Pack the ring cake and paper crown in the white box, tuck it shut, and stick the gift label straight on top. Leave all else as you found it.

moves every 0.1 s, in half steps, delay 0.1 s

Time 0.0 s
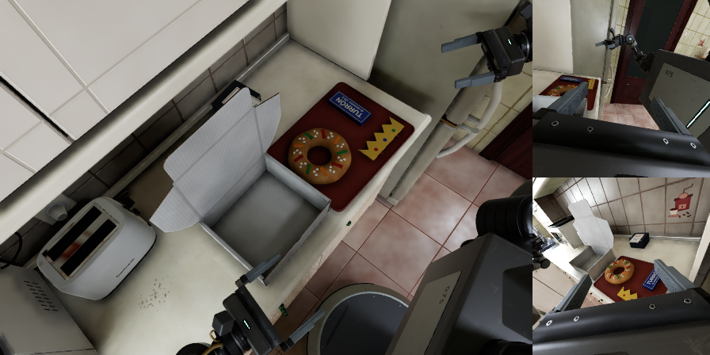C565 R598655390404529498501509600110e688672344 L507655270579507561561501421110e450702191

hold
B495500498
B482500495
B466500490
B455501487
B453501486
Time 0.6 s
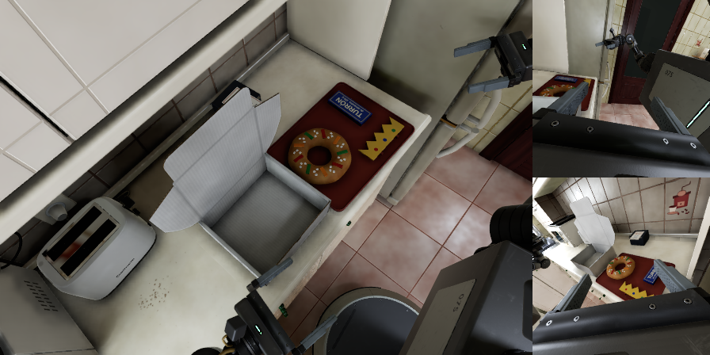C565 R612655383405530501504509600110e701672334 L518655265581507559559501419110e459702187

B460500489
B473500494
hold
hold
hold
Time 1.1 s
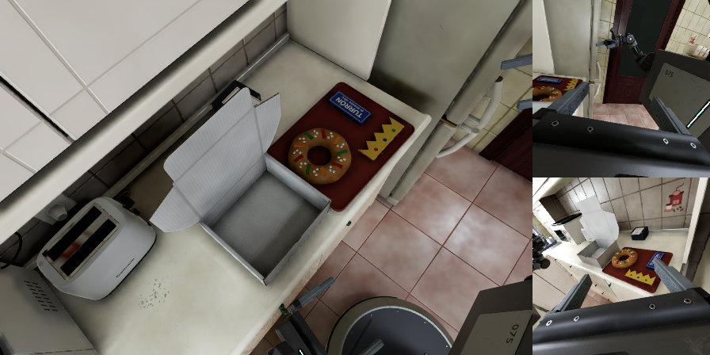C565 R626655375404529503506509599110e713672324 L529655259582507557557501418110e468702183

hold
hold
hold
hold
hold
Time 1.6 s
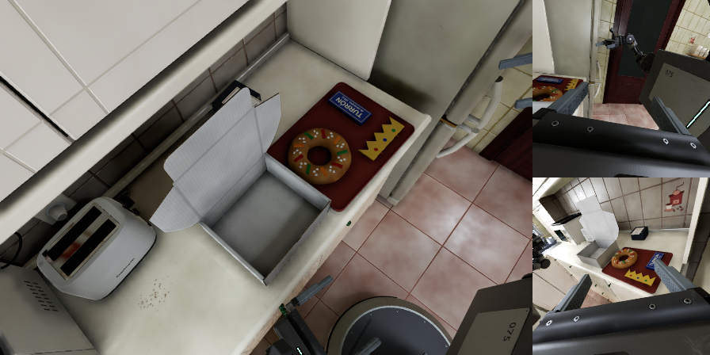C565 R626655375404529503506509599110e713672324 L529655259582507557557502418110e468702183

hold
hold
R488506499500502498460 L481500506496492498460
R470514498499502494460 L458502515493482493460
R452522498497504490460 L437504520489474491460
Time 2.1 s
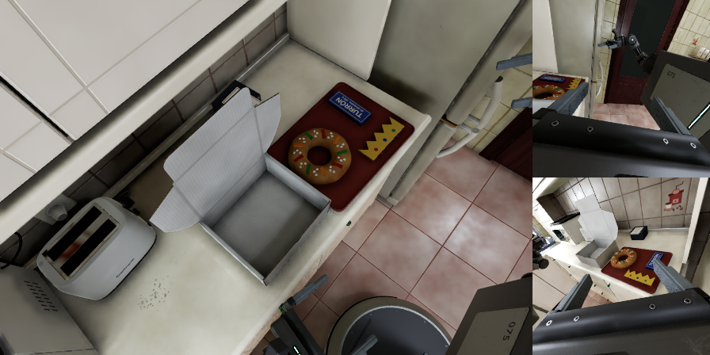C565 R623656375405531504507509599093e713672325 L525655261578507562562498421096e468702180

R440530497498504486460 L427504523487468488460
R430536495498506484460 L422506525487466488460
R422540496498508482466 L422506527487466488460
R418542498498508480500 L420506526485466488460
R420540498496506481500 L420506524485466488462
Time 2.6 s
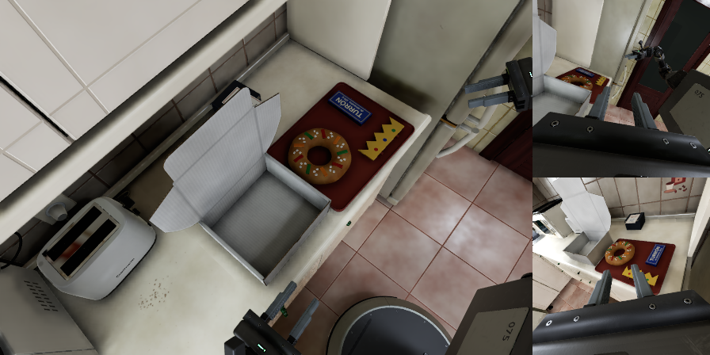C565 R604666374411546508514509599030e707667334 L505657267558508581581482444024e467700173

R420542496496506481500 L420506524487466490500
R420540496498508482500 L420506524487466490500
R418540496498508480500 L421506522487466488500
R420540496498508480500 L421506522487466488500e494486503
R418542496496508481500 L421506522485466488500
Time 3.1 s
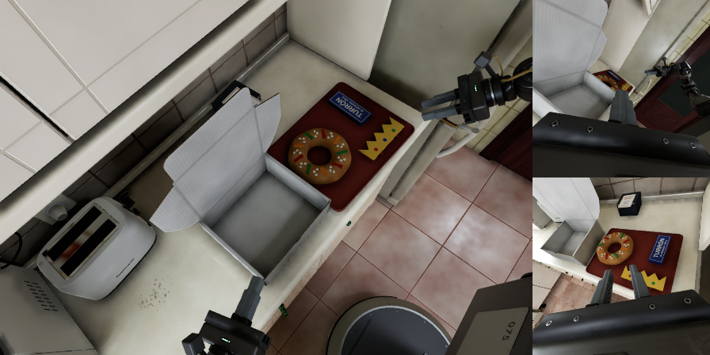C565 R582677373422561513522508597030e692657351 L483658273532514594591468474000e465696170

R420542496496508481500 L423506523485466488500
R422540496498506482500 L421506520487466488500
R422540496498506482500 L421508518487466488500
R420540496498508480500e387466551 L419508518485466490500
R420540494498508480500 L421508520485466490500e486462512
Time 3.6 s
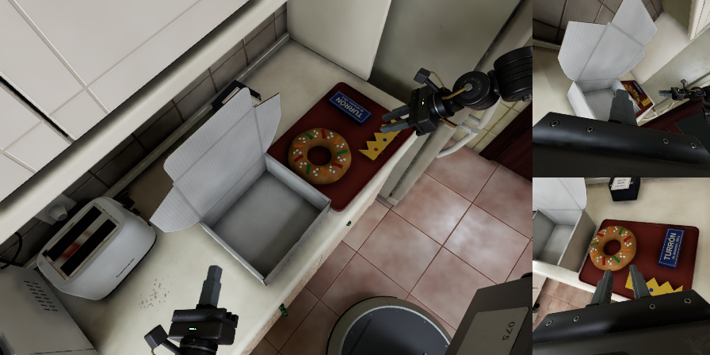C565 R561688372434574515529506595030e665649367 L462660279504524597590457507000e462690173

R422538496498508482500 L421508520487466488500e485454504
R420540496496508481500 L421506516487466488500e487456510
R422540496498508482500 L422508514485466488500
R424538495498506482500 L423508517485466488500e489456527
R430534495498506482500 L421508518487466488500e489448523
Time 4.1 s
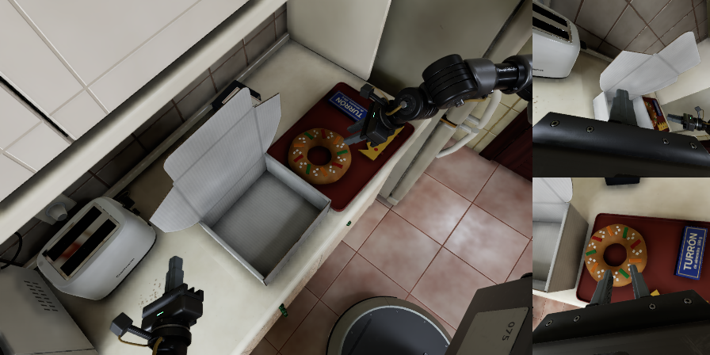C565 R540698371449584517536503593030e634643373 L441663284479537590578450539000e459678177

R440528497498506486500e406482494 L425506517487468490500
R454520496499504490500e431478491 L436504512489472493500
R470514498501504494500e455486492 L455504508491478493500
R484508498500502496500e474492495 L477502505495486495500
hold
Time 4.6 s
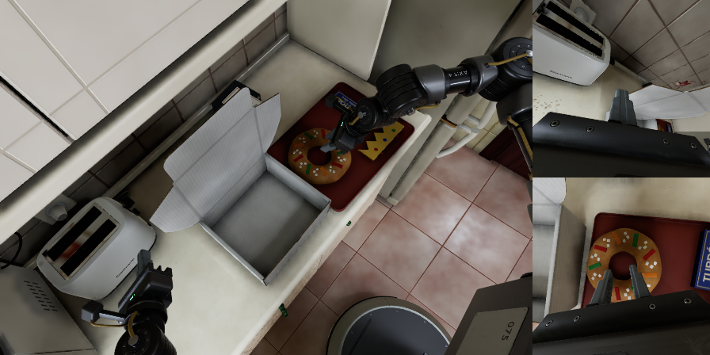C565 R529704370458589518540500592030e617639371 L426664287463547580563449559000e458669184

hold
hold
L500500500
R500502500
R498518502 L500500500
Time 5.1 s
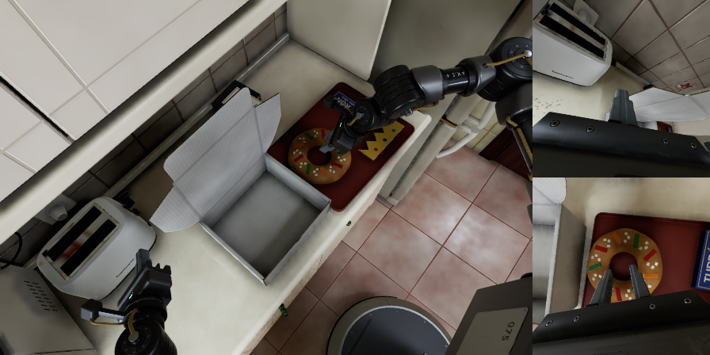C565 R529704370458589518540500592030e616639371 L426664287463547580563449559000e458669185

R496536503
R492552503
R490560503
R489556505
R489548505
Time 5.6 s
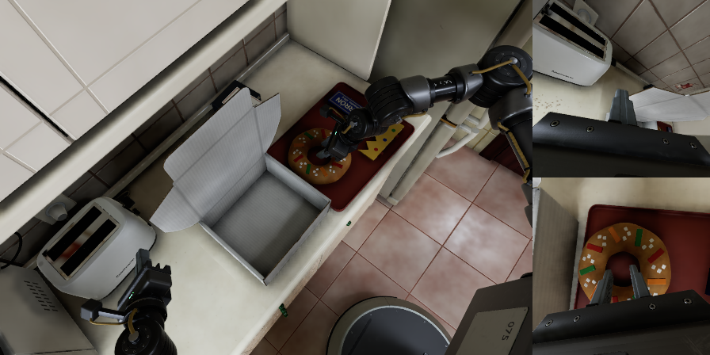C565 R527717371459589518540500592030e614647372 L426664287463547580563449559000e458669184

R489538505
R492532503500500500524
R496520501
hold
R500500500
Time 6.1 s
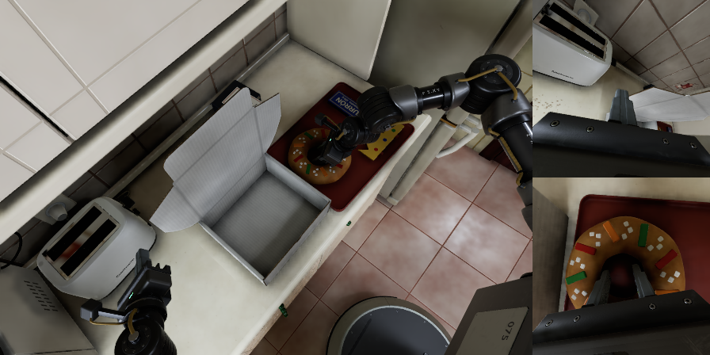C565 R525723372459589518540500592049e612651372 L426664287463547580563449559000e458669184

hold
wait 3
R500482500
R500464498
R499448496
R499442490500498502500
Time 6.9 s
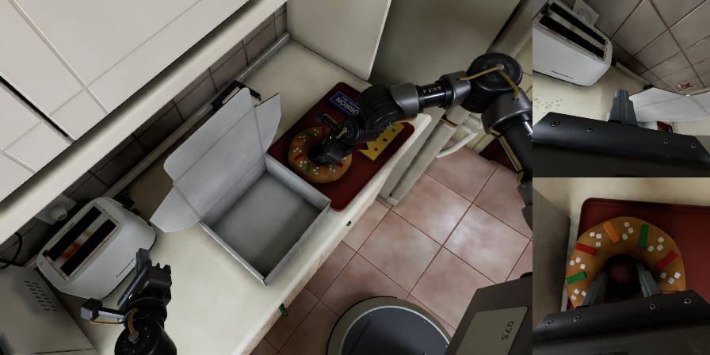C565 R525719372459589518540500592051e612648372 L426664287463547580563449559000e458669184

R498432484500494502500
R497424475500490500500e497450492
R491420463500488500500
R482420449500486500500
R464438435500484500500e463442477
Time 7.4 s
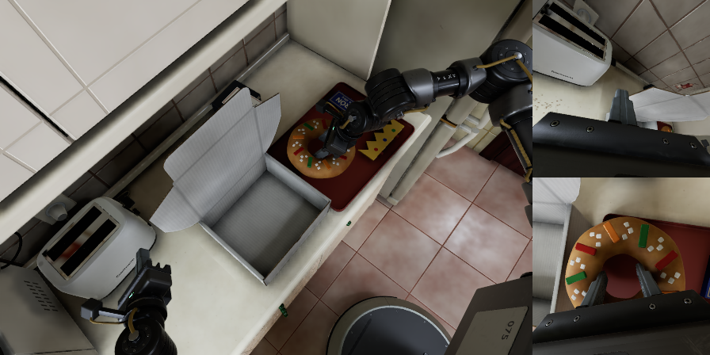C565 R523701365457589515533500594051e611636369 L426664287463547580563449559000e458669185

R447460427500484500500e445450473
R437482424500484500500e431472471
R433496423500486500500e427488471
R431500423500486500500
R431500423500486500500
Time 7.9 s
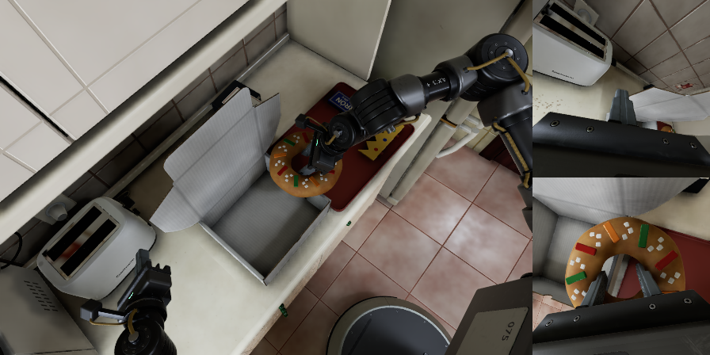C565 R508694346456589509519500598051e593629361 L426664287463547580563449559000e458669184

R431500421500484502500
R431500423500484502500
R438500432502486500500
R445500437500488500500
R460500451500492500500
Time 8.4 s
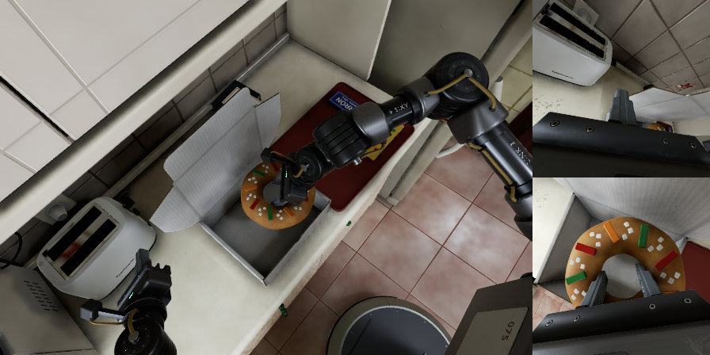C565 R491695326455589503506500600051e575629350 L426664287463547580563449559000e458669184

R472498466500494502500
R488498484
hold
R502496500
hold
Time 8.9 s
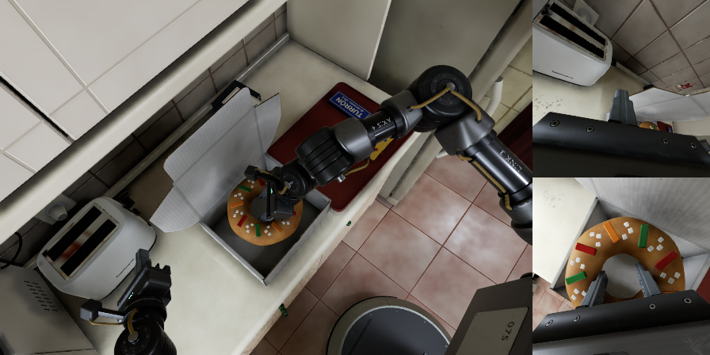C565 R486695320454589501502500600051e571629347 L426664287463547580563449559000e458669184

hold
hold
R496516503
R493538509
R493562509
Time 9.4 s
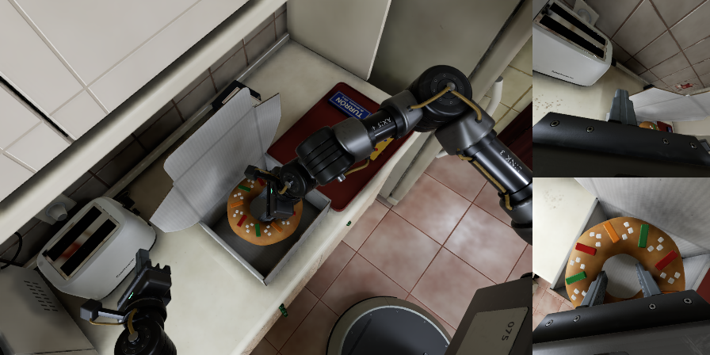C565 R485698321454589501502500600051e570632348 L426664287463547580563449559000e458669184

R497574506
R500578500e491542505
R502572500
R502556498
R502542500
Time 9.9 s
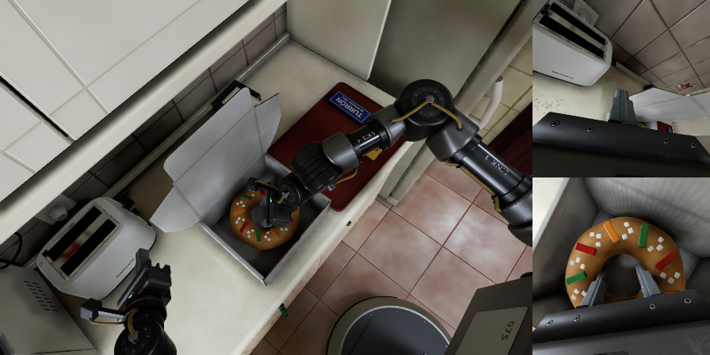C565 R484717322454589501502500600051e568643349 L426664287463547580563449559000e458669184

R500530500
R502528500
R500514498
R502504498
hold
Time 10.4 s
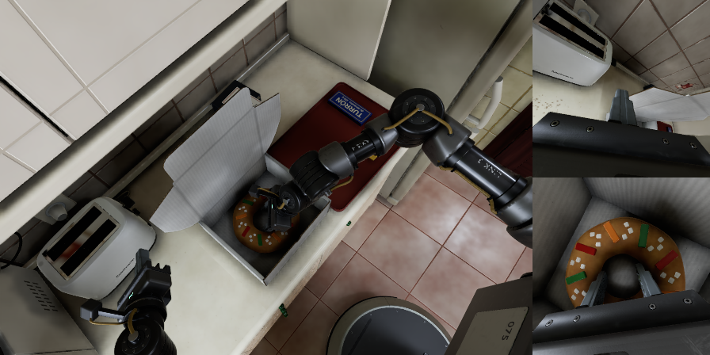C565 R484724322454589501502500600051e568647349 L426664287463547580563449559000e458669184

R502502500500500500490
R502502500500500500490
R500500500500500500490
R500498500500500500490
hold
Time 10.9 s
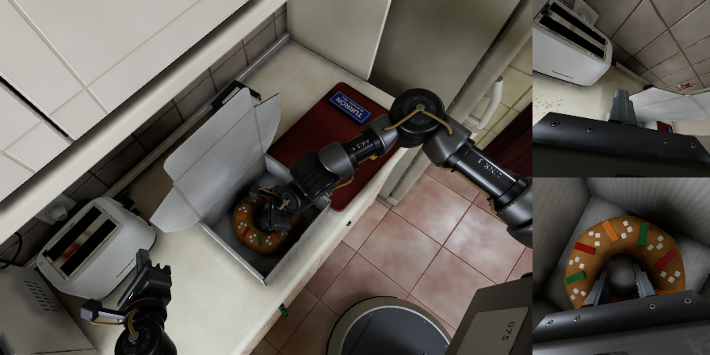C565 R484724322454589501502500600041e568647349 L426664287463547580563449559000e458669184

hold
hold
hold
R504480500
R506458499
R508442497
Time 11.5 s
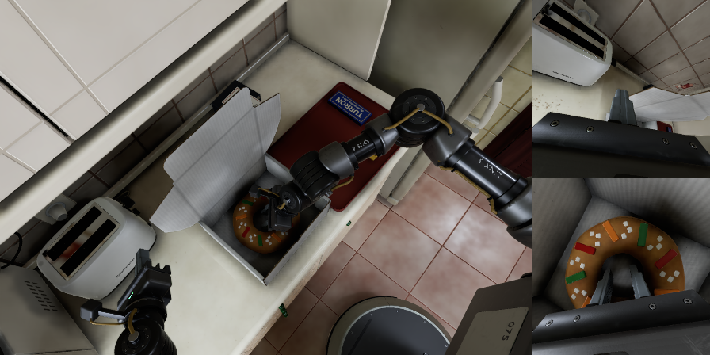C565 R484721322454589501502500600031e569645350 L426664287463547580563449559000e458669184

R510430497
R511418491
R511406489500500500540
R522402499500496498540
R538412515500490498540
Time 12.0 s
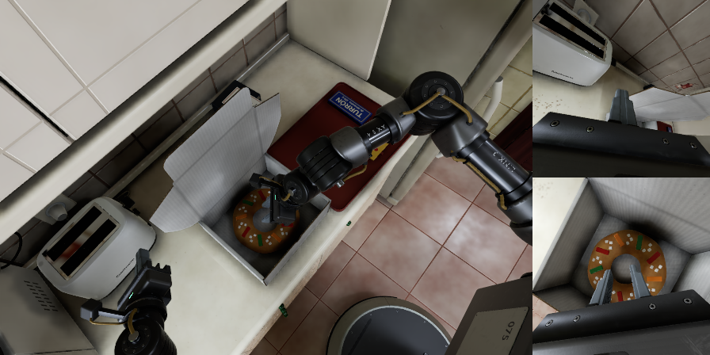C565 R487700320454589501502500600035e573631349 L426664287463547580563449559000e458669184

R559444542500484500536
R575478564500480500500e588490553
R581498577500478498500
R579502576500476498500
R579502574500476498500
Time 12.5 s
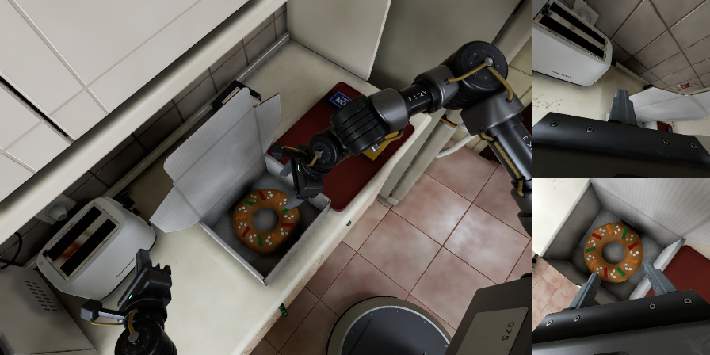C565 R505690334455589494486499599078e595628362 L427664287463547580563449559000e458669185

R582504573500476498500
R586508571500476498500
R586512569500478498500
R588514569500478498500e588512519
R589514565500476500500e585510513
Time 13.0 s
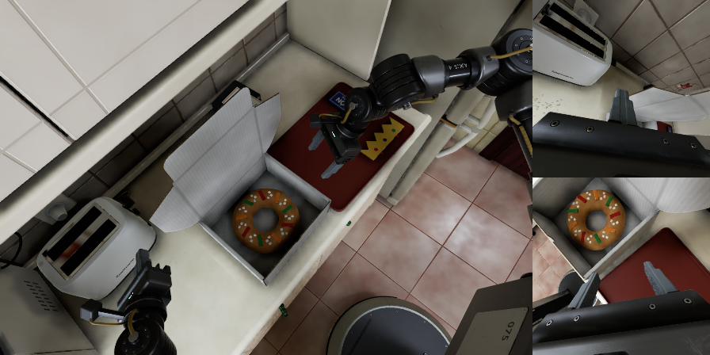C565 R527693353459590485465499594078e619632370 L426664287463547580563449559000e458669184

R591516562500476498500
R591518560500478498500
R591518562500478498500
R591520562502476498500
R591520562502476498500
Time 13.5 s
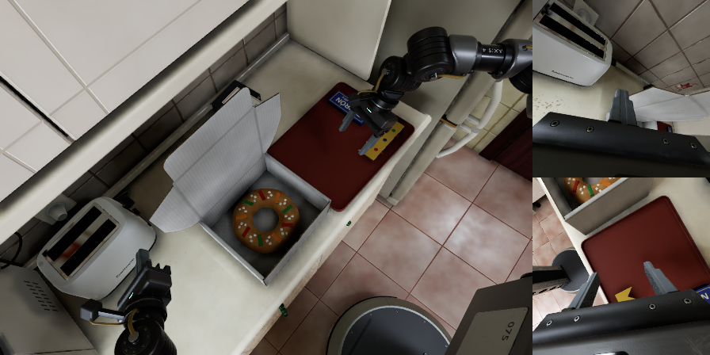C565 R551697370463590477446500584078e638636371 L426664287463547580563449559000e458669184

R591518560500476498500e543490493
R588518557500478498500e531480492
R578514552502480498500e521480493
R559512542502484498500e511490495
R541508529500490500500e502494498
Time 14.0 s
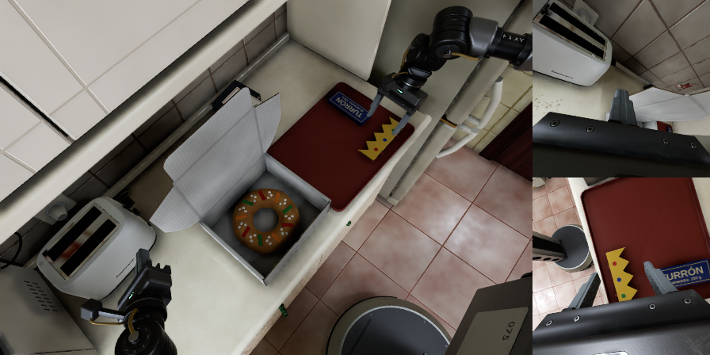C565 R573701385469590470430500572078e646634370 L427664287463547580563449559000e458669184

R520504515500494500500
R507500505
hold
hold
hold
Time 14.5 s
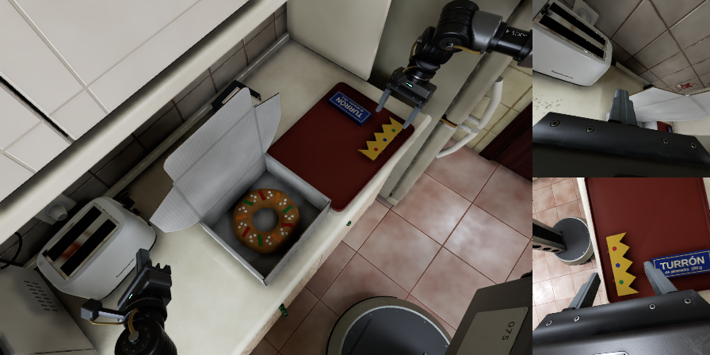C565 R577702388470590469428500569078e646633370 L426664287463547580563449559000e458669184

hold
R497516496
R495532491
R493548489
R491556489
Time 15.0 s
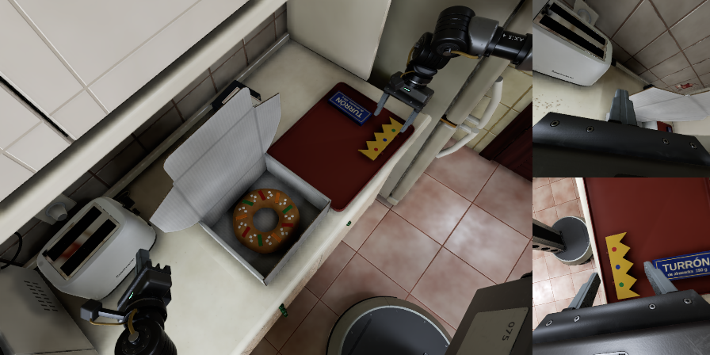C565 R576708386470590469428500569078e646636370 L426664287463547580563449559000e458669184

R491554491
R495544493
R497536494
R499532496
R498530498
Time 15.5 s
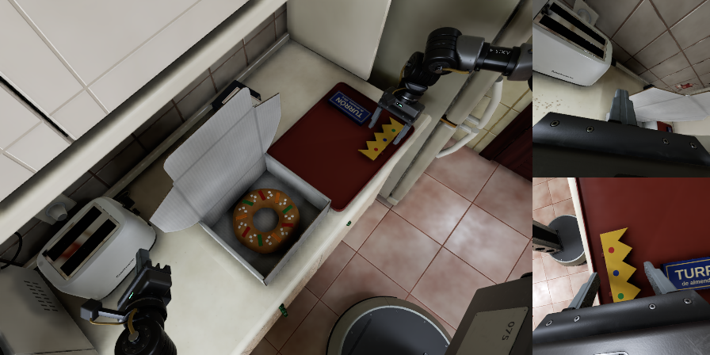C565 R575720385470590469427500569078e646642371 L426664287463547580563449559000e458669184

R498526498
R498516498
R500506500
hold
R500498500500500500476
hold
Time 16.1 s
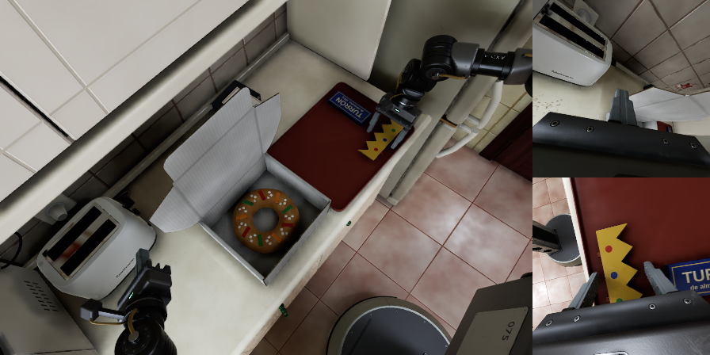C565 R574724384470590469428500569078e646644372 L426664287463547580563449559000e458669184

R500500500
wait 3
R500500500500500500497
hold
hold
R500480500
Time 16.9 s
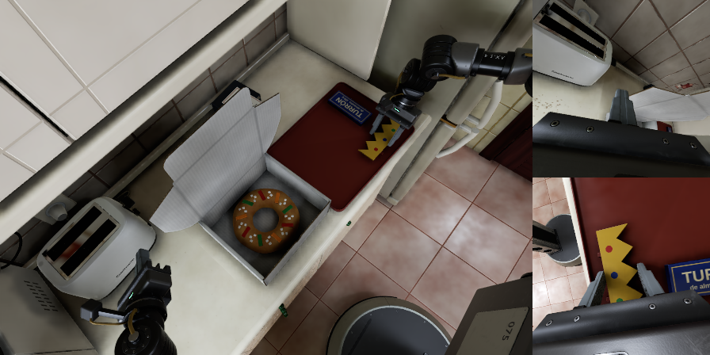C565 R574724385470590469428500569055e646644372 L426664287463547580563449559000e458669184

R500460498
R495446495500504500500
R485442488500508498500
R465442475500516498500
R444446461500526500500
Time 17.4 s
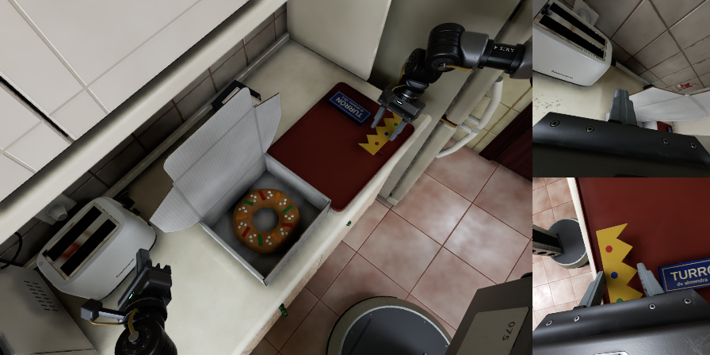C565 R571711382469591471432500574055e646639371 L427664287463547580563449559000e458669184

R431450453500534500500e490478497
R424448448500538500500
R422448446500538500500
R422452446498538502500
R422458446498538502500
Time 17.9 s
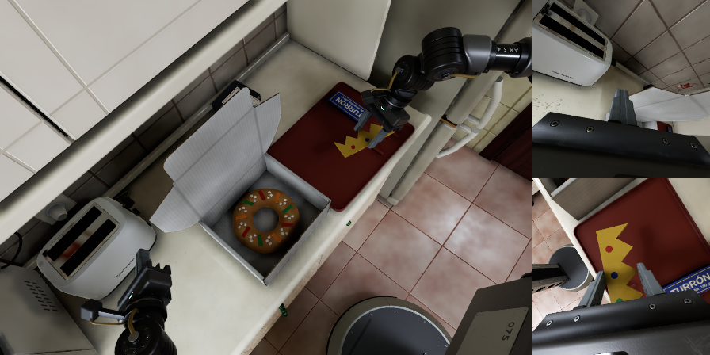C565 R551697369461591483460500592055e640633370 L426664287463547580563449559000e458669184

R422464446500538500500 L500500500
R418472444500538500500
R417482441500538500500e417468488
R415492441498538500500e407470483
R415498439500538500500e398472475
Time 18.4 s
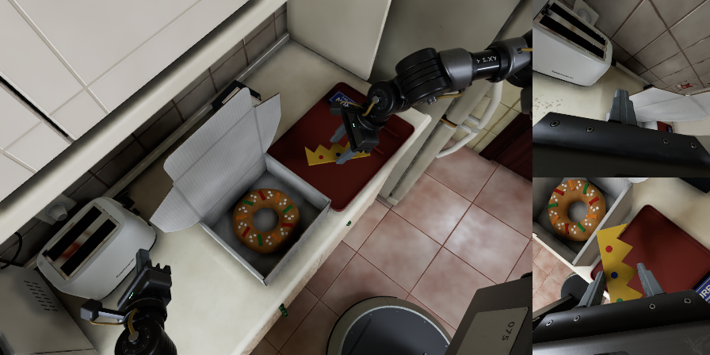C565 R530691354458591497493500600055e619625367 L426664287463547580563449559000e458669184

R415502439500538502500e393478469
R415502439500538502500e390478460
R415500439500540500500
R415500439500540500500
R415502439500538500500
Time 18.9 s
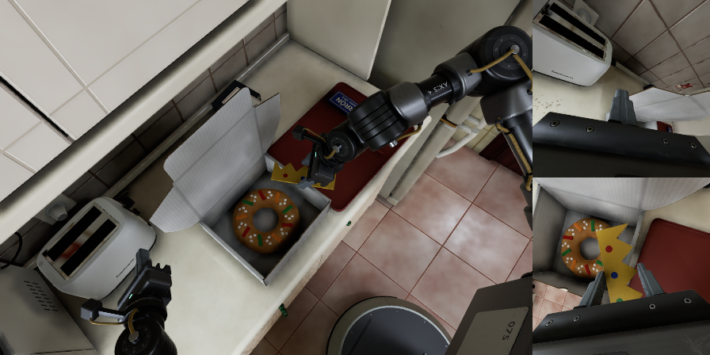C565 R507691338460591512529500596055e589619355 L426664287463547580563449559000e458669184

R417502441500538500500e393488420
R422502444500536502500e404476410
R430500449500532502500e417480409
R445498459500526500500e435492425
R463500471500518500500e455496444
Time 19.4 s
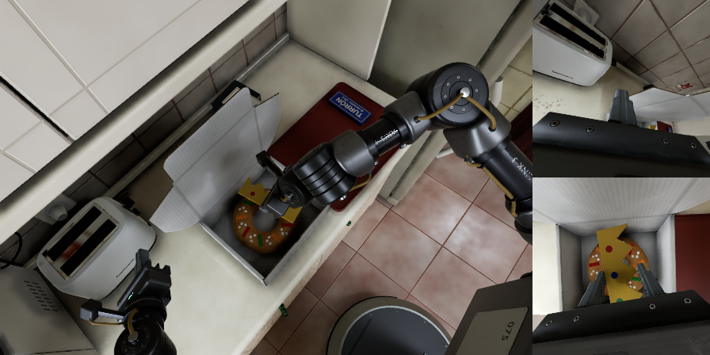C565 R488692323465591524556500583055e565616333 L426664287463547580563449559000e458669184

R482500486500510500500e480494469
Re493498489
hold
hold
R500516500
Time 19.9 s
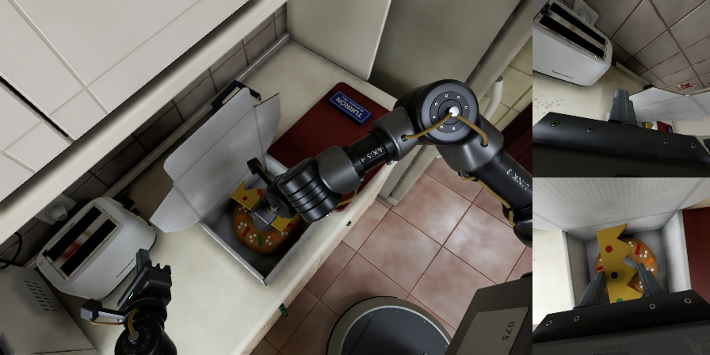C565 R485692322466591525560500580055e562615329 L426664287463547580563449559000e458669184

R500536500
R500554502
R500560502
R500562500
R500558498
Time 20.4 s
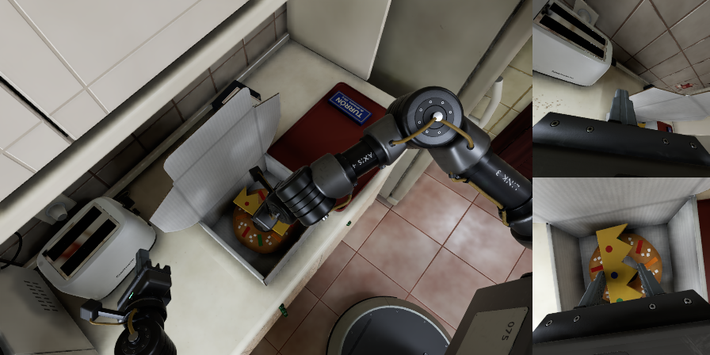C565 R485705322466591525560500580055e559624332 L426664287463547580563449559000e458669184

R502546500
R502536500
R500528500
R500524500500500500511e496510500
R500514500
